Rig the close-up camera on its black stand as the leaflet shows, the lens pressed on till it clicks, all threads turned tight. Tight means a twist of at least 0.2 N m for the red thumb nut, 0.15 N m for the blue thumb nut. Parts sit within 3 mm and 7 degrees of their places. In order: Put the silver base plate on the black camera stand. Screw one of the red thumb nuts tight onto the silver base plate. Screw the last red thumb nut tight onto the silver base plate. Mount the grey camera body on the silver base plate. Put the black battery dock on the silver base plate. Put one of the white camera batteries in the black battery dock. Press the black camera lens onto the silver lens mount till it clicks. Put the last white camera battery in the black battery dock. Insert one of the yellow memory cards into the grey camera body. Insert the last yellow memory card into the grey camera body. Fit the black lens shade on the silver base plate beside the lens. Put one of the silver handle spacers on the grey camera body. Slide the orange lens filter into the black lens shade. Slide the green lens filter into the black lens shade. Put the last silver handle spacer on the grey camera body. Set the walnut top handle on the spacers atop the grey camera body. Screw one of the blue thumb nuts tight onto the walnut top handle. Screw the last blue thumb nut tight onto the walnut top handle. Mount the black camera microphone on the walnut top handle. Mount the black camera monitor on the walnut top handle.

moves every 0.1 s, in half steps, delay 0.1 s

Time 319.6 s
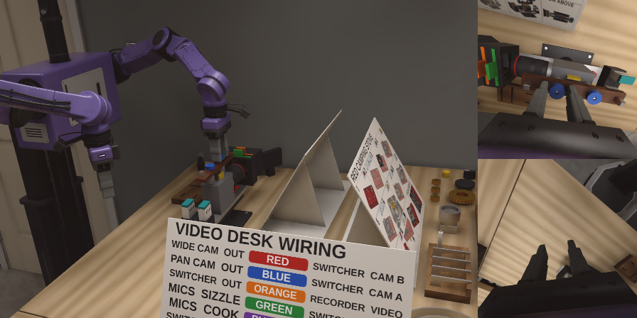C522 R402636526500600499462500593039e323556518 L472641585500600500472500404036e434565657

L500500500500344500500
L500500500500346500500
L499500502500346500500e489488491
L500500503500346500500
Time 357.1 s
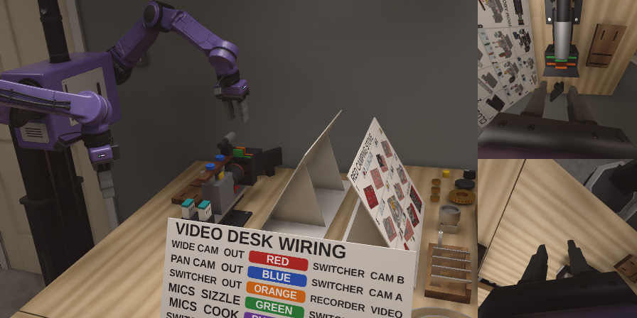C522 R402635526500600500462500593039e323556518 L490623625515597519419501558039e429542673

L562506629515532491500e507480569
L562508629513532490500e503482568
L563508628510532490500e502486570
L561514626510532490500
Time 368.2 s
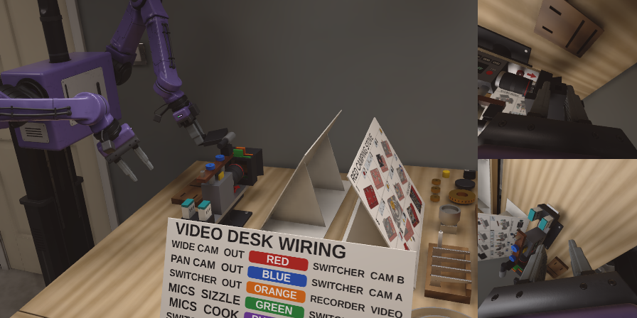C522 R424631545544588519420548465042e319571513 L454645633543590491520500598028e416528685

R533500549524404476500 L434524380485582473500
R529500551529404479500 L431526378481582475500
R528498552531404483500 L431522378477580477500
R526496551533404487500 L434522380475578480500
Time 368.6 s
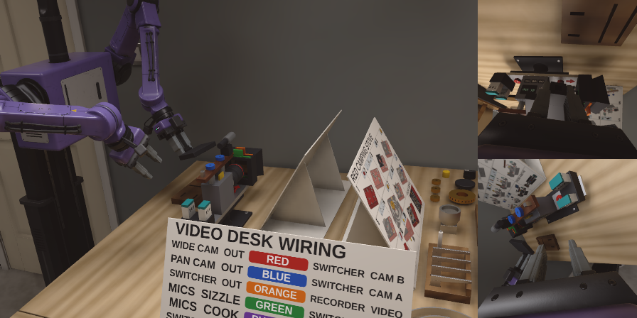C522 R429632552535578552456563436042e328571512 L443649613545582465563499578028e416531675

R525496550535406491500 L440518392475570486500
R523498546534406496500 L447514408477560490500
R518504539531414499500 L458510430481546492500
R514512534527426501500 L469506448484534495500
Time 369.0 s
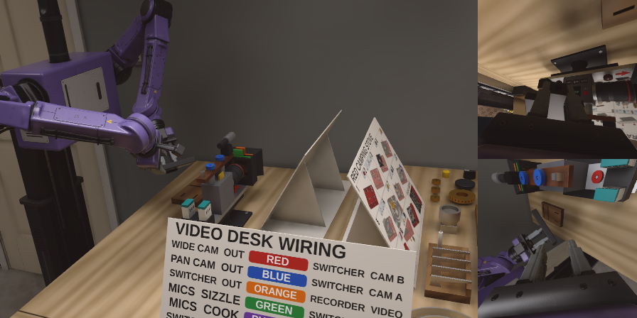C522 R434631561498563577500577437042e357573518 L430653593529571436591500541028e429543671

R506524528519450502500 L483504469490520497500
R500534520
R497530510
hold
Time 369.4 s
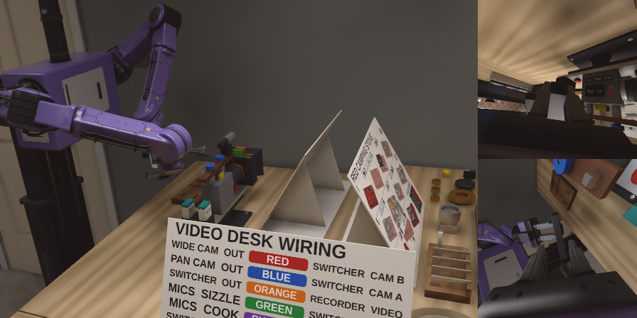C522 R435635565475555580515584447042e369578523 L427654588522567429595500530028e432547671

L500498500498500499500
hold
hold
hold
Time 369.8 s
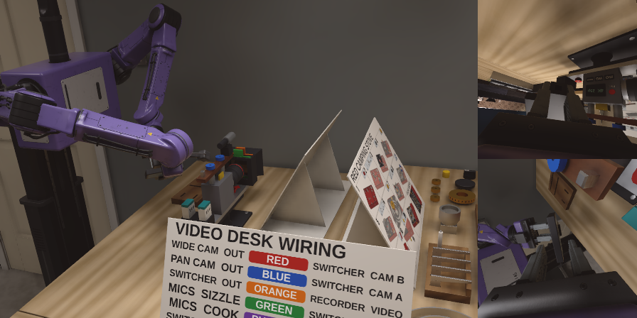C522 R435637565475555580515584447042e369578523 L427653588522567429595500530028e432547672

R491508518501498498500
R484518533503496500500
R480526548
R482530549
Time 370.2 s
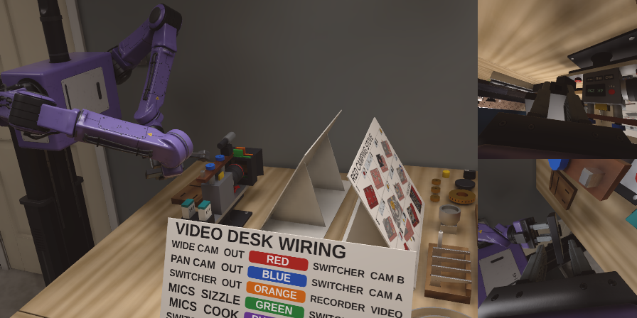C522 R433639569474554580516584448042e369579523 L427653588522567429595500530028e432547672

R485526542
R489520530
R493510515
R497504508
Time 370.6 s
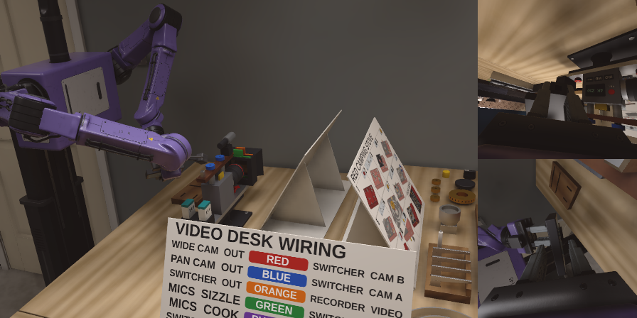C522 R431643575474554580516584449042e369580523 L427653588522567429595500530028e432547672

hold
hold
hold
R500500500500500500460
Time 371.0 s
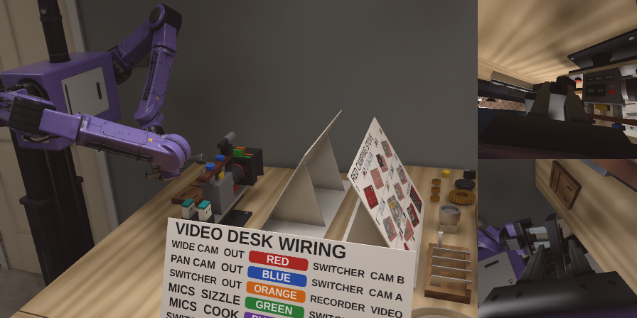C522 R431643576474554580516584449042e369580523 L427653588522567429595500530028e432547672

hold
hold
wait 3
L500498500500500500522
hold
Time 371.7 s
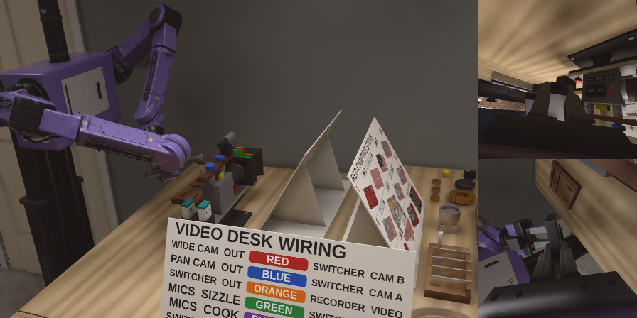C522 R431643576474554580516584449016e369581523 L427654588522567429595500530028e432547672

hold
hold
L497494508
L492482519
L495470539
